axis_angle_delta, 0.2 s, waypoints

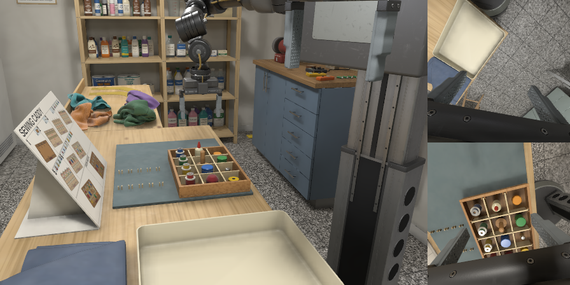R 246 -452 181, 0 0 -100, -91 41 0, 110. L 538 245 446, 0 0 -100, 0 100 0, 110. Base. Camera 928 524 505, -57 -75 -34, -80 60 1

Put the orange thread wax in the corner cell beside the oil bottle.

done
